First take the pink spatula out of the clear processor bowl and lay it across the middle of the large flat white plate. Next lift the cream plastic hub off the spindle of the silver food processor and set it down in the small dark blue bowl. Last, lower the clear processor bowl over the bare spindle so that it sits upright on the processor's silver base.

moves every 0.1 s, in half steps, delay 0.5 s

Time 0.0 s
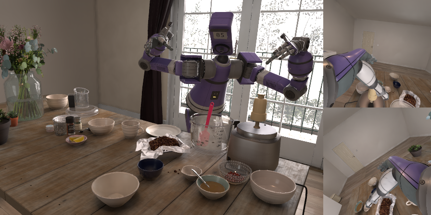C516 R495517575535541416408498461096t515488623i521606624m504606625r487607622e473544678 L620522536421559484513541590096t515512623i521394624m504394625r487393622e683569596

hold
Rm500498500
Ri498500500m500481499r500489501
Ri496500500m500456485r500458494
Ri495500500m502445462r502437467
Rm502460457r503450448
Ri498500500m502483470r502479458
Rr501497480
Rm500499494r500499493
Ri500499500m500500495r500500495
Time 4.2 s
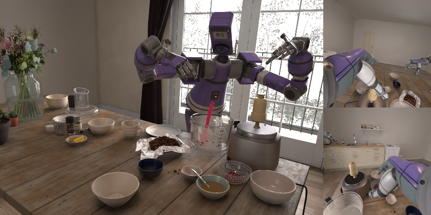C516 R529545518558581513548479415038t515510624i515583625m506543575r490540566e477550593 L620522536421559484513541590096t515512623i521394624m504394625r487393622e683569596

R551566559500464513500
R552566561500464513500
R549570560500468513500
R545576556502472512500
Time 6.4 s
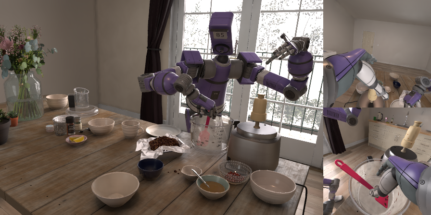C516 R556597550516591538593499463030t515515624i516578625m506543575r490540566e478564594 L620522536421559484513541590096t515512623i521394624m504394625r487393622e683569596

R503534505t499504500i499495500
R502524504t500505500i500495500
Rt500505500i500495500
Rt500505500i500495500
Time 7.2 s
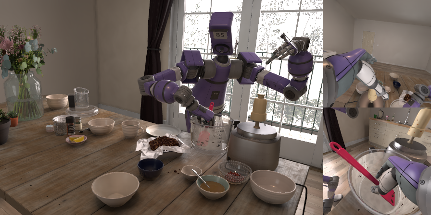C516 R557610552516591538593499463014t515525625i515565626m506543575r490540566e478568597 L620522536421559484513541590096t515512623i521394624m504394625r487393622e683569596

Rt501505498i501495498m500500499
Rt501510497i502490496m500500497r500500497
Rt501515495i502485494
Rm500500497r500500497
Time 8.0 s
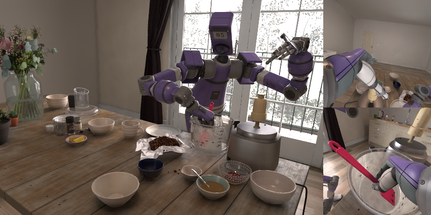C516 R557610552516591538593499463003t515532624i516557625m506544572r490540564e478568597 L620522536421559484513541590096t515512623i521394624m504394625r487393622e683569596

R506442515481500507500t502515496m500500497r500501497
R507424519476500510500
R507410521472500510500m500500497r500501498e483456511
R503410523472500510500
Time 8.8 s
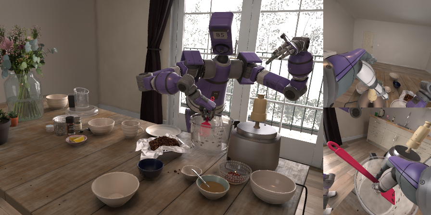C516 R558596555509597523593500463003t515533625i516557625m506544566r490541558e475561599 L620522536421559484513541590096t515512623i521394624m504394625r487393622e683569596

R416466525469484509500
R407484533473482509500
R403504539480482506500
R402522546486482503500e488444646
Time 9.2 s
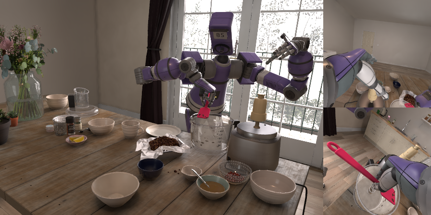C516 R553580559501600501594499465003t515533625i516557625m507544563r490542557e471554604 L620522536421559484513541590096t515512623i521394624m504394625r487393622e683569596

R406540549490482503500e502460630
R413554545492482502500e509478608
R424566540496484502500e511488578
R432580533498488501500e509498556
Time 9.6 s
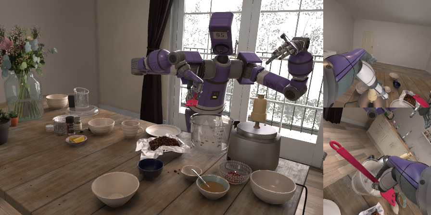C516 R535576565496598481597499477003t516533624i516558625m507545562r490543556e464542629 L620522536421559484513541590096t515512623i521394624m504394625r487393622e683569596

R445590529499490503500
R452598525499492503500
R459594521501492502500
R465586518
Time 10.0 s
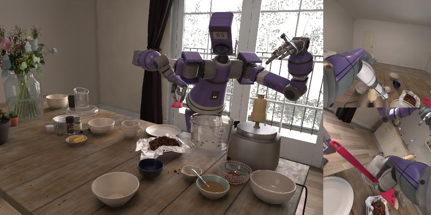C516 R518586574498597475599499488003t516533624i516558625m507545562r490543556e465536653 L620522536421559484513541590096t515512623i521394624m504394625r487393622e683569596

R473568514501496502500
R480552513
R488528506500498500500
R495510503500498500500
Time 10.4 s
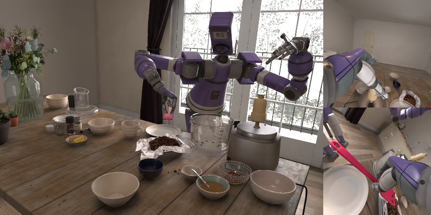C516 R507605580499597474600499494003t516533624i516558625m507545562r490543556e466537658 L620522536421559484513541590096t515512623i521394624m504394625r487393622e683569596

hold
Rt501514495
R502500499
R502510499
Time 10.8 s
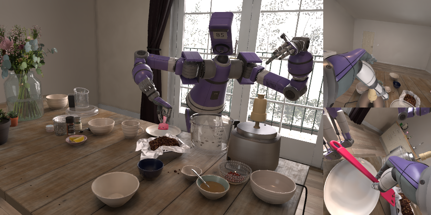C516 R503617582500597474600500496003t516533624i516558625m507545562r490543556e465539657 L620522536421559484513541590096t515512623i521394624m504394625r487393622e683569596

R499526498499500498500
R496540497500500496500
R496544497
R499538498501500497500
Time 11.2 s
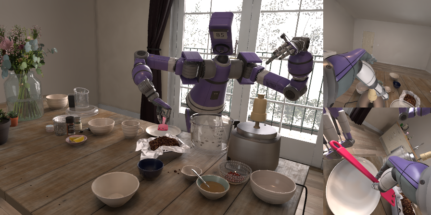C516 R503617582499597474600500497003t516533624i516557625m507545562r490543556e465539657 L620522536421559484513541590096t515512623i521394624m504394625r487393622e683569596

R499528498
R499516498
hold
hold
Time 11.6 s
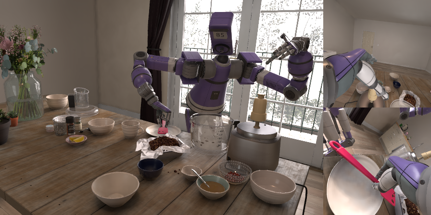C516 R503623582501597474600498497003t515533624i516557625m507545562r490543556e465540655 L620522536421559484513541590096t515512623i521394624m504394625r487393622e683569596

Rt501514496
Rt500507498i501493498
Rt500499500i500501500
hold
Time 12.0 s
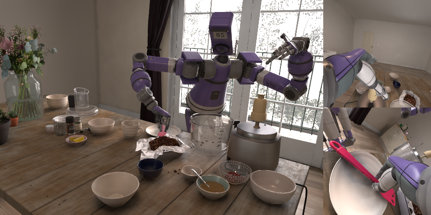C516 R502628581502597474600497497003t515533624i516557625m507545562r490543556e464542651 L620522536421559484513541590096t515512623i521394624m504394625r487393622e683569596

Rt501499500i500501500
Rt500498500i499502500
Rt500497500i499503500
Rt500492500i500510500m500500502r500498504
Rt500487500i500515500m500499507r500497506
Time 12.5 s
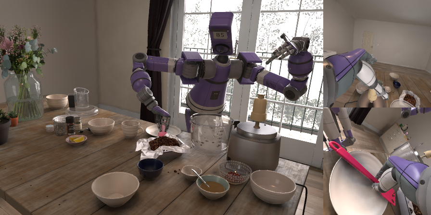C516 R502628581502597474600497497005t515532624i516558626m507545562r490543556e464542651 L620522536421559484513541590096t515512623i521394624m504394625r487393622e683569596

Ri500513500m500499505r500497507
Rm500499508r500499506
hold
Rm500500505r500501502
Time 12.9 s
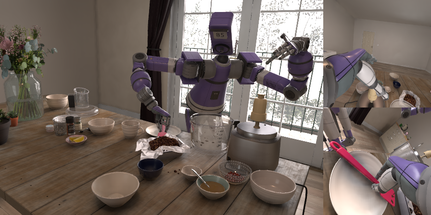C516 R502628581502597474600497497010t515529624i515562626m507545563r490543556e464542651 L620522536421559484513541590096t515512623i521394624m504394625r487393622e683569596

hold
Rr500500501
R501486502
R499466503
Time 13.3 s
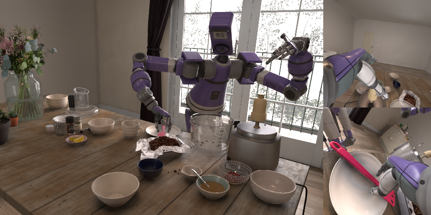C516 R502628581502597474600497497027t515517624i515576626m507544569r490540563e464542651 L620522536421559484513541590096t515512623i521394624m504394625r487393622e683569596

R499440503
R501420502499502498500
R507406496503504496500
R516404487505510493500e506496520
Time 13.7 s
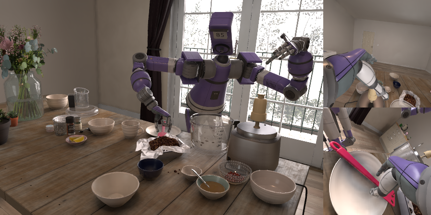C516 R502627582502597474600497497029t515516624i515576626m507544574r490540566e464542652 L620522536421559484513541590096t515512623i521394624m504394625r487393622e683569596

R528404472511516487500e500498496
R537410458516522483500e494500471
R546418449519526481500
R549422443518528479500
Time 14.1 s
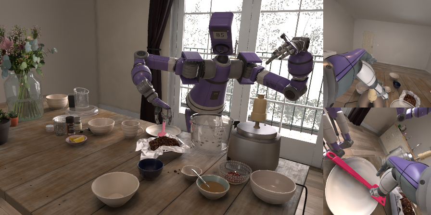C516 R503612582503597475600496496029t515516624i515576626m507544574r490540566e466538658 L620522536421559484513541590096t515512623i521394624m504394625r487393622e683569596

R550428445518528479500
R550428445518530479500
R550432445518530479500
R548436446518528479500
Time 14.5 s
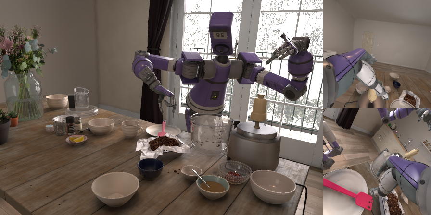C516 R510593574509598483597487481029t515516624i515576626m507544574r490540566e465538654 L620522536421559484513541590096t515512623i521394624m504394625r487393622e683569596

R548440446518528479500
R548442446518530479500
R551446446518530479500
R549450447518530479500
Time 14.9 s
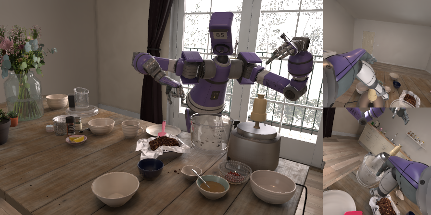C516 R520579563521598493589478459029t515516624i515576626m507544574r490540566e463539643 L620522536421559484513541590096t515512623i521394624m504394625r487393622e683569596

R549456447518530479500
R547460446518530479500
R549464447518528479500
R549468447518530479500
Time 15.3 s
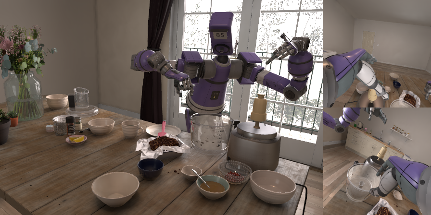C516 R529568554533595500577474442029t515516624i515576626m507544574r490540566e463541633 L620522536421559484513541590096t515512623i521394624m504394625r487393622e683569596

R549472447517530480500
R547476448517530480500
R550480449518528479500e523508450
R548486450518528479500e525506453
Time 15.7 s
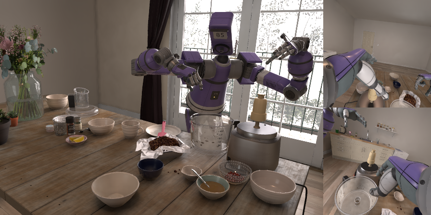C516 R540559543546588504559473424029t515516624i515576626m507544574r490540566e465547620 L620522536421559484513541590096t515512623i521394624m504394625r487393622e683569596

R548488450518530479500e529506451
R550490449518530479500
R550492449518530479500
R549494447518530479500
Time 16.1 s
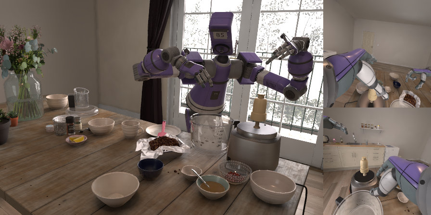C516 R552552531561579504536477409029t515516624i515576626m507544574r490540566e471552604 L620522536421560484513541590096t515512623i521394624m504394625r487393622e683569596

R555502449518528479500
R565510451517528480500
R572520460514524484500
R576530472509516491500
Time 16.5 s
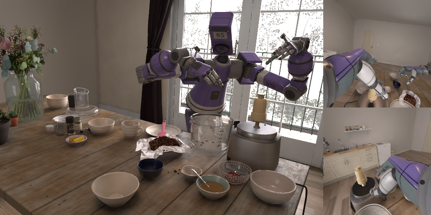C516 R562550520572569500513486402029t515516624i515576626m507544574r490540566e477553594 L620522536421559484513541590096t515512623i521394624m504394625r487393622e683569596

R566532484504508495500e541508465
R550528492
R530518498
hold
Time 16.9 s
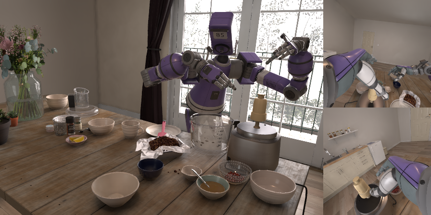C516 R575551510580559494494498400029t515516624i515576626m507544574r490540566e486556583 L620522536421560484513541590096t515512623i521394624m504394625r487393622e683569596

hold
hold
Ri500501500
Rt500497501i500506501m499500506r500500501
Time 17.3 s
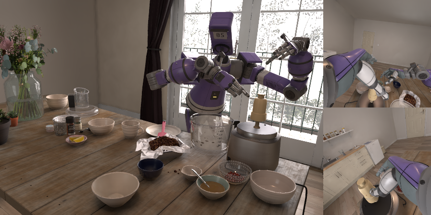C516 R586557507581558492490500400029t515516624i515576626m507544574r490540566e493557578 L620522536421559484513541590096t515512623i521394624m504394625r487393622e683569596

Rt499488501i502515501m499503522r500499516
Rt500478500i504523499m498525543r498514542
Rt500476498i505521498m498557543r498544553
Ri504513497m499558525r498559537
Ri502506498m500531506r499551512
Rm500513499
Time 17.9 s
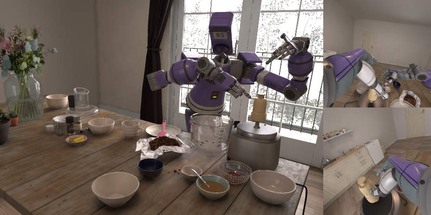C516 R586557507581558492490500400033t515514625i515581627m506543578r490540567e493558578 L620522536421559484513541590096t515512623i521394624m504394625r487393622e683569596

Ri500501500r500512498
hold
Rm500502500
hold
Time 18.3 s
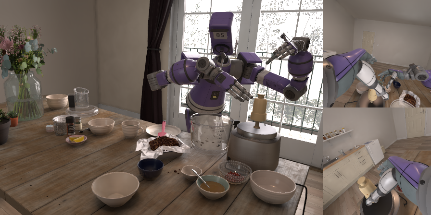C516 R586557507581558492490500400096t515489623i521604624m504599626r488588624e493558578 L620522536421559484513541590096t515512623i521394624m504394625r487393622e683569596

hold
hold
R511504499t500508501i500491501m500495500r500496500
R520510499t500509501r500495500
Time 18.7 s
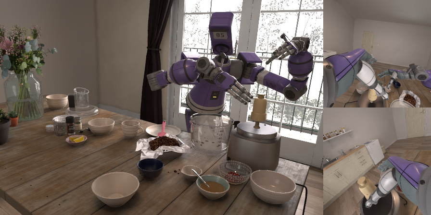C516 R586557507581558492490500400096t515488623i521606624m504606625r487607622e493558578 L620522536421559484513541590096t515512623i521394624m504394625r487393622e683569596

R526514498t500508501i500493501m500495500
R523512497t500506500i500494500m500495500r500496500
R523510497t500505500m500495500r500496500
R521512498t500505500i500496500m500495500r500496500
R524512499t500505500i500495500m500495500r500496500
R524512499t500506500i500495500m500495500r500496500
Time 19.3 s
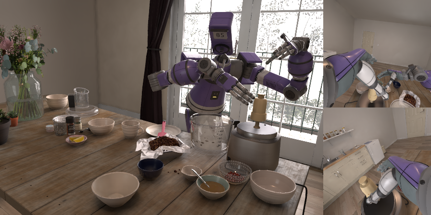C516 R589559507581558492490500400087t515497624i521597625m504602625r488602622e495559577 L620522536421559484513541590096t515512623i521394624m504394625r487393622e683569596

R524512499t500505500i500495500m500495500r500496500
R524512499t500505500i500495500m500495500r500496500
R521512498t500504500i500495500m500495500r500496500
R521510498t500504500i500495500m500495500r500496500
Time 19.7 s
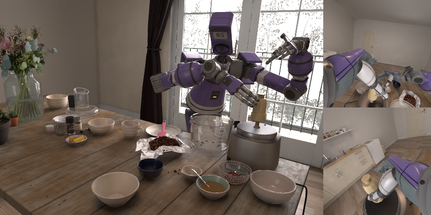C516 R594561506581558492490500400075t515503624i521590625m504595625r488597622e498560575 L620522536421559484513541590096t515512623i521394624m504394625r487393622e683569596

R513506500t500504500i501495500m500495500r500496500
Rt500504500i501495500m500495500r500496500
R500500500t500504500i500495500m500495500r500496500
Rt500504500i500495500m500495500r500495500
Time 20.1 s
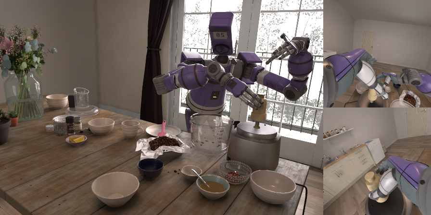C516 R598563506581558492490500400063t515508624i521584625m504590625r488593622e501561573 L620522536421559484513541590096t515512623i521394624m504394625r487393622e683569596

Rt500503500i500495500m500495500r500495500
Rt500503500i500495500m500495500r500495500
Rt500503500i500498500m500495500r500495500
Rt500499500i500501500m500495500r500495500
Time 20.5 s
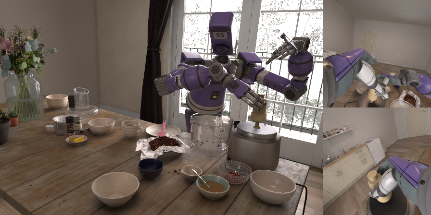C516 R600564506581558492490500400051t515514624i521577625m504582625r488587622e503562572 L620522536421559484513541590096t515512623i521394624m504394625r487393622e683569596

Rm500495500r500495500
Rt500505499i500496499m500499499r500492500
Rt501516498i499490499m500497499r500491500
Rt502525495i499486497m500494498
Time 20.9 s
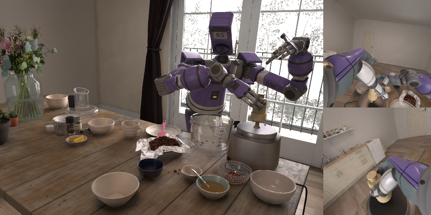C516 R600564506581558492490500400044t515516624i521574626m504577625r488581622e503562572 L620522536421559484513541590096t515512623i521394624m504394625r487393622e683569596

Rt502526494i499485497m500492498r500496499
Rt501526494i500484496m500490498r500495498
hold
hold
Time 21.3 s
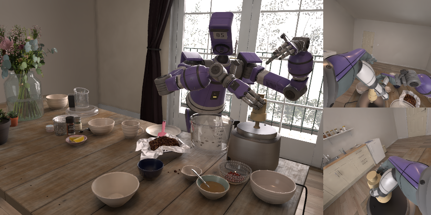C516 R600564506581558492490500400042t515517624i521573625m504575625r488572622e503562572 L620522536421559484513541590096t515512623i521394624m504394625r487393622e683569596

Rr500497499
hold
R500496500
R497478499
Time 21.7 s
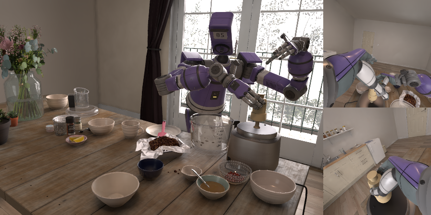C516 R600564506581558492490499400040t516518624i521572625m504574625r487570621e503562572 L620522536421559484513541590096t515512623i521394624m504394625r487393622e683569596

R495454498
R490428498e501460493
R484418495500502500500e502454495
R462416488500506500500e490458503
R441434481500512500500e479468511
R415472475500518500500e463484519
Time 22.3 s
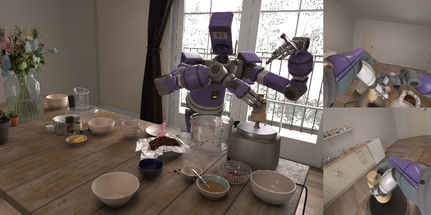C516 R600561506581558492490500400040t515518624i521572625m504574625r487570621e503560571 L620522536421559484513541590096t515512623i521394624m504394625r487393622e683569596

R400504468500522500500e450502530
R396528469500524500500e447514537
R398532468500524500500e451510537
R396538469500524500500
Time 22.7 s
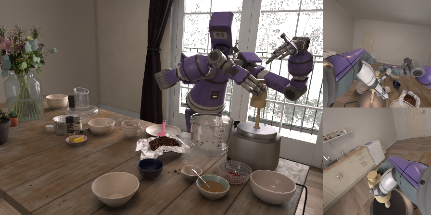C516 R595546504581558490488500401040t515518624i521572625m504574625r487570621e502552572 L620521536421559484513541590096t515512623i521394624m504394625r487393622e683569596

R395538467500524500500
R395536467500526500500
R398536468500526500500
R395536467500524500500t500526493r501498500
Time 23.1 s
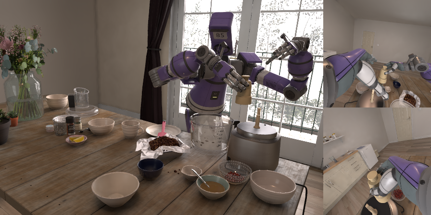C516 R575546498579557477472500404040t515518624i521572625m504574625r487570621e491553579 L620522536421559484513541590096t515512623i521394624m504394625r487393622e683569596

R395538467500524500500e475502529
R398544468500524500500e476500528
R400548468500524500500
R403554469500522500500
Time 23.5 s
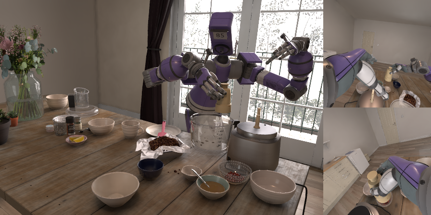C516 R553554491574557464456500410040t515518624i521572625m504574625r487570621e484556586 L620522536421559484513541590096t515512623i521394624m504394625r487393622e683569596

R407556469500520500500
R410562470500518500500
R410566470501518502500
R411570472501518502500
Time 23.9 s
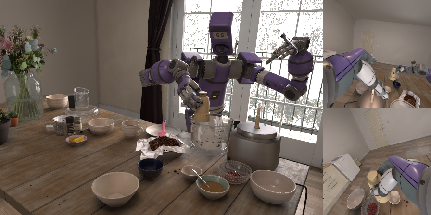C516 R532562484567557452442500419039t515518624i521572625m504574626r488571621e479557592 L620522536421559484513541590096t515512623i521394624m504394625r487393622e683569596

R419572474500516500500
R422572475500514500500
R434560478500512500500e511512490
R448548482500510500500
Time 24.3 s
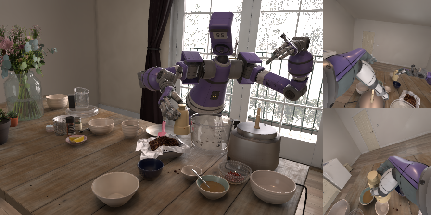C516 R512574478560557444431500427039t515518624i521572625m504574626r488571621e478560594 L620522536421559484513541590096t515512623i521394624m504394625r487393622e683569596

R465532489498508501500
R481518494
R494504497500502500500
hold
